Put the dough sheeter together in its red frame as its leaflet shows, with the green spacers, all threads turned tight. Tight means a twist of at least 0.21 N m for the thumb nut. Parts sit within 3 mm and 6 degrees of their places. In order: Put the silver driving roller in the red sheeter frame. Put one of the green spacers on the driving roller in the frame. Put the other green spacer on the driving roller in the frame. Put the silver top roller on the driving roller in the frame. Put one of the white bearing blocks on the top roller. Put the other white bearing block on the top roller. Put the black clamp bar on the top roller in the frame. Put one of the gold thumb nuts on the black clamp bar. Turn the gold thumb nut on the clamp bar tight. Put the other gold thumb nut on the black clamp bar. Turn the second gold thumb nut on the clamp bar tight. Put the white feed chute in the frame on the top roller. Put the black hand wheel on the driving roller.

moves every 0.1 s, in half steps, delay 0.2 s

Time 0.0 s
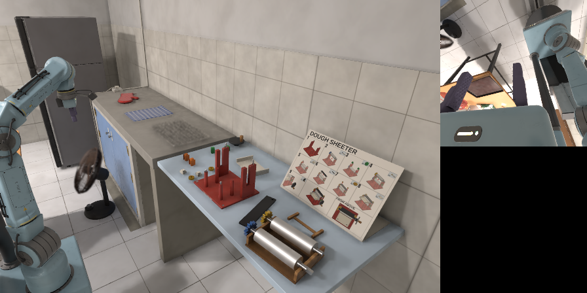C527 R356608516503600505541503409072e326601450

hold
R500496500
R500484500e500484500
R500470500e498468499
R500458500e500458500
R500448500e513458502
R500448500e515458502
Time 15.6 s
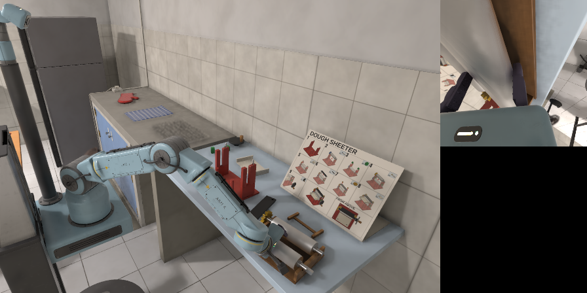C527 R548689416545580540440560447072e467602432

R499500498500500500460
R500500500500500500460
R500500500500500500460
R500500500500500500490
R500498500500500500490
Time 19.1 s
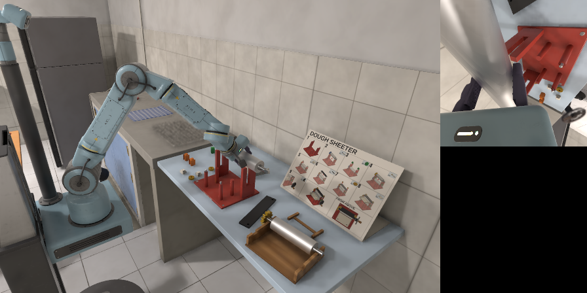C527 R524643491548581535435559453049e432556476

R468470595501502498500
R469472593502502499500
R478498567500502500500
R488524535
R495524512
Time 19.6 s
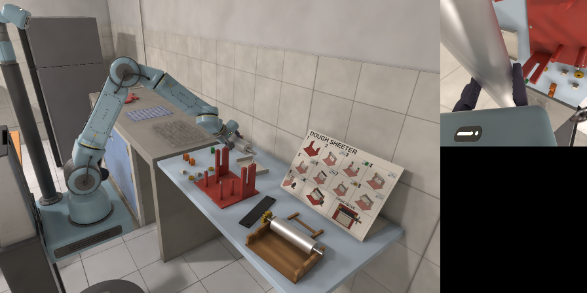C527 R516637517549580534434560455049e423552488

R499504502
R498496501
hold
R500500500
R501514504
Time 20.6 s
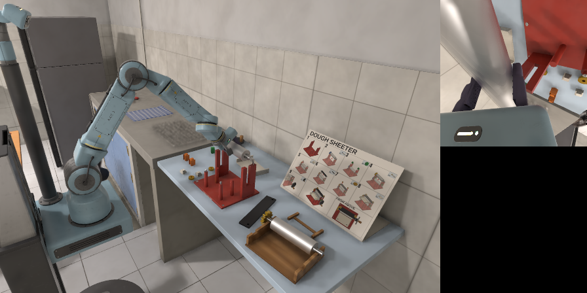C527 R516649522549581533433559455049e428556491

hold
hold
R499506498
R499514498502500499500
R499518498
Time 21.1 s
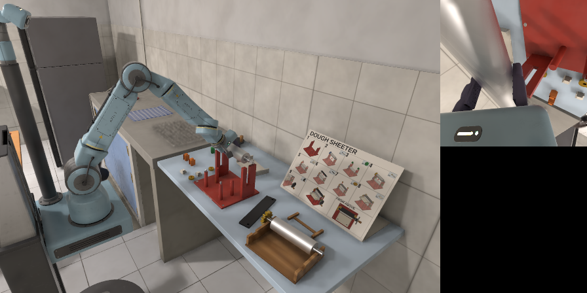C527 R516652522549581533433559455049e430557491

R500516500
R498516501
R500516500e518508484
R500518500e521510479
R500520500e522510477
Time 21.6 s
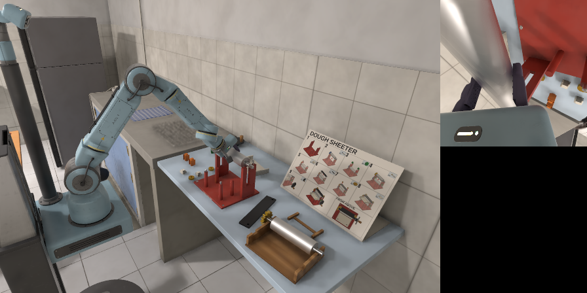C527 R516658522549581534433559455049e434559489

R500522500e530514466
R498530499500500500500e539520449
R498534499e550528429
R498538501e559540418
R500546500e567554411
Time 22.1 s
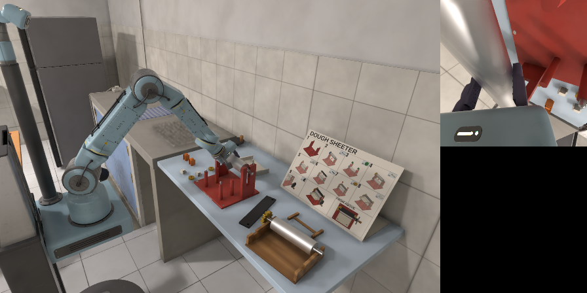C527 R516666522548581533433559455049e441563481

R500550500e563560425
R499546502501498498500e548554452
R499534502e533540471
R500524500e523530480
R498510501
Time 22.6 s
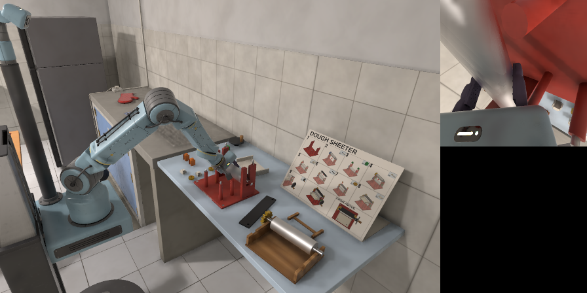C527 R516678522549581533433559455049e456575464

R498502501
hold
hold
R499498498
R499496498
hold
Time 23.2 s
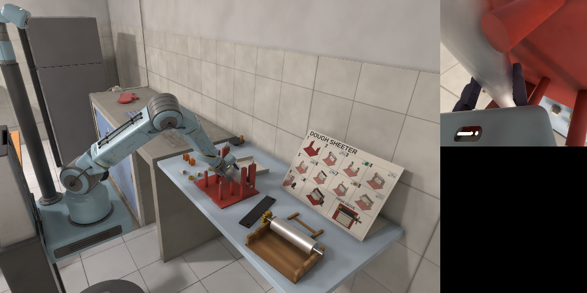C527 R516680522549580534433560455049e459579461

hold
R499498498
R499500498
R499502498
hold
hold
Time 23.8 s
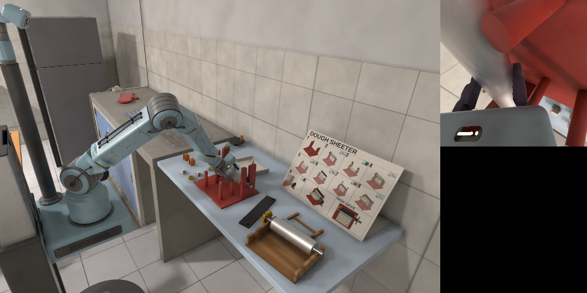C527 R516680522549580534433560455049e459579461

R499498498
R501496498
hold
R499496498
R499498498
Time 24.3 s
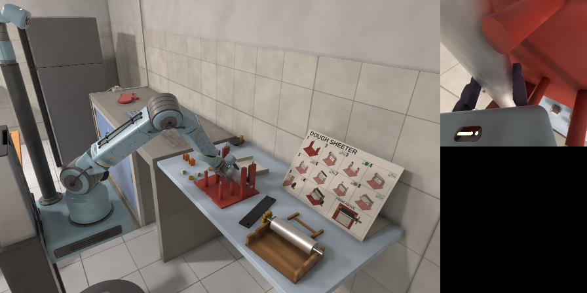C527 R516680522549580534433559455049e459579461

R500500500
R500502500
hold
hold
R500504500498500501510
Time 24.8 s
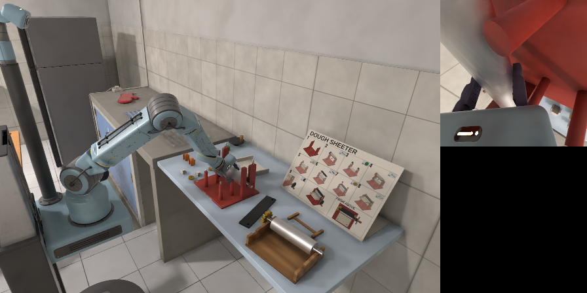C527 R516680522549580534433560456049e459579461

hold
hold
hold
R492488494
R478470484
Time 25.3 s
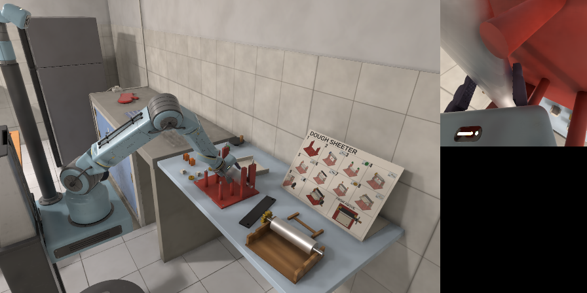C527 R516681522549580533433559455059e459579461

R466448477500498500500
R460432477500496500500
R466426491497488497500
R479426515493474492500
R489428534491464490500
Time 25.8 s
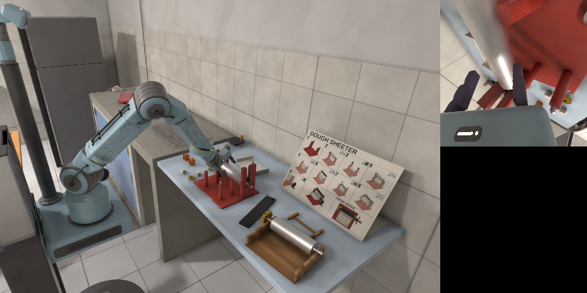C527 R509669518549580534435560453059e450569459

R494424543490460486500
R494420550489456484500e432462573
R495420552487452485500
R492424569486444481500
R490426591485436477500
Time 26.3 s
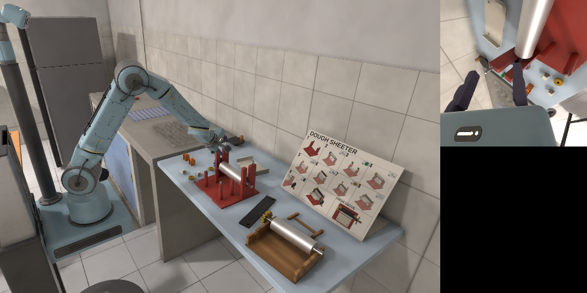C527 R507648528544578544464560429059e431554476

R491446609484432475500
R489474622486434475500
R488492629488436474500
R486498627492436473500
R487510623494436473500e549546538
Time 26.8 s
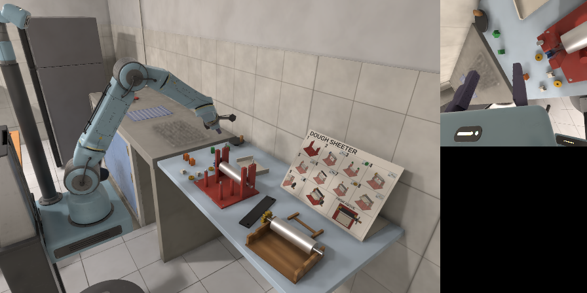C527 R504635555531577556524550417059e427554487

R488526620495434470500e556556542
R488552608497434470500e561566544
R488576591499434469500e561572544
R491592576501436468500e564582539
R491600567502438470500e558588539
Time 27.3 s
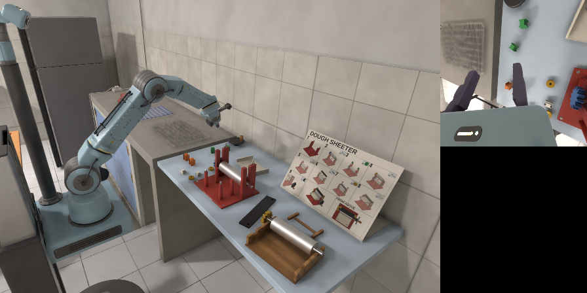C527 R501642587514574566579531447059e440568499

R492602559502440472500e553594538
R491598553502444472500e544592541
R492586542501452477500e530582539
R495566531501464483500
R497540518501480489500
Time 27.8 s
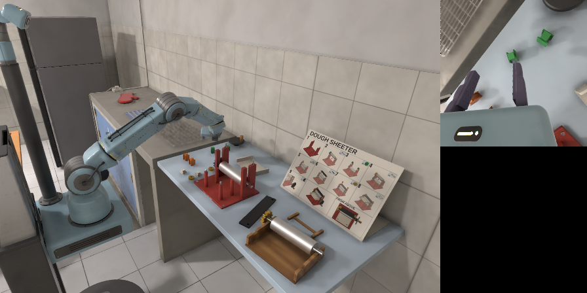C527 R499669603497572569600506498059e454591511

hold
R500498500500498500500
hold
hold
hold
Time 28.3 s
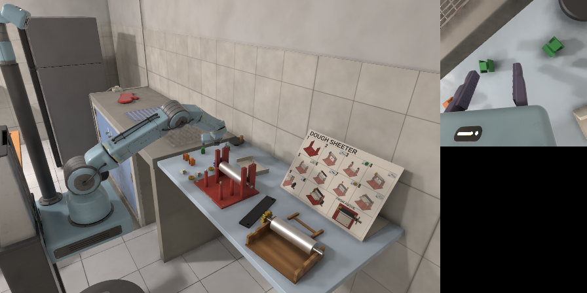C527 R498675606492572569599500512059e457601515

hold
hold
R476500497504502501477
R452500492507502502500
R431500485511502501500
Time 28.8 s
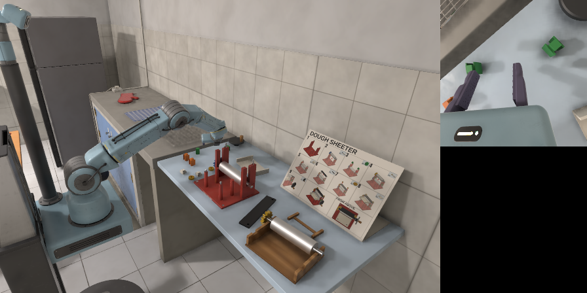C527 R498675606492572569599500512059e457601515

R420502484513502500500
R428500484511502501500
R447500489507502502500
R472500496
hold
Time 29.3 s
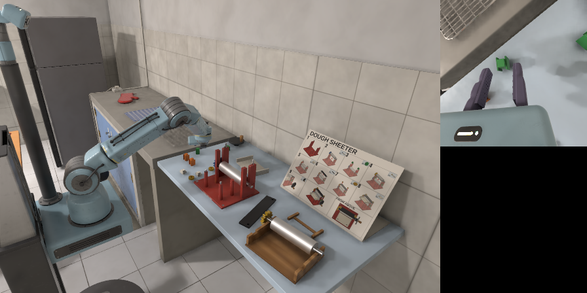C527 R480675603493565576600500509036e460594504

hold
hold
R499514504
R499528511502500499500
R499534517
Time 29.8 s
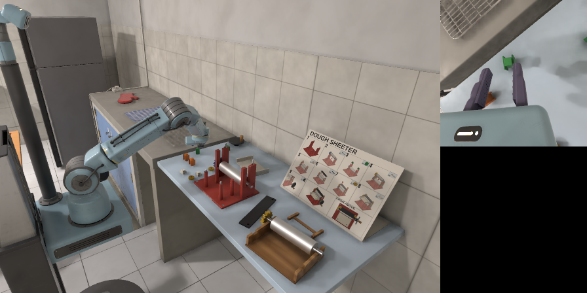C527 R477675603493564576600500509036e460594502

R499534517500502500500
R494532516
R496528514
R497514509
hold
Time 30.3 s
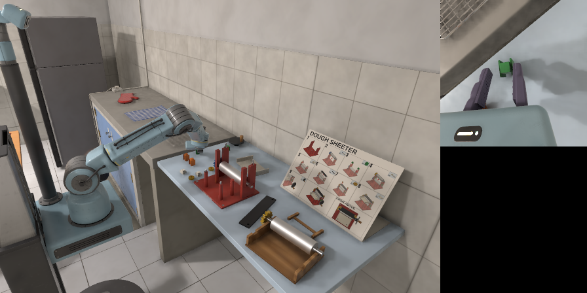C527 R477684607494564577600500508036e463602505

R500500500
hold
hold
hold
R500500500500500500464
hold
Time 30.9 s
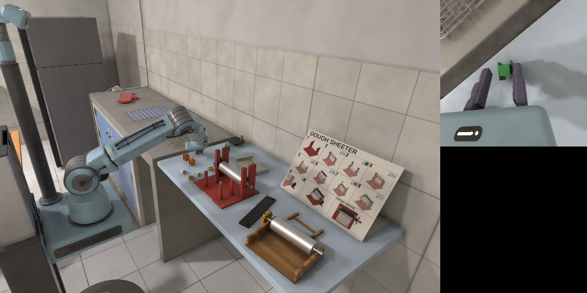C527 R476686608494564577600500508036e463604507

hold
hold
hold
hold
R500494500
